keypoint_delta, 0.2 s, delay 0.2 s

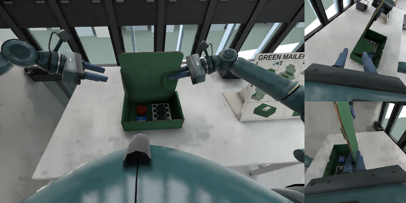R 77 316 404, -94 34 -1, -8 -18 98, 8. L -187 285 372, 72 59 37, 40 7 -91, 42. Base. Head -5 50. Camera 512, 0 77 64, 100 0 0

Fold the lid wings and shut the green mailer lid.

R504519453498494536500485516 L570418442430570490434540515 B500500500
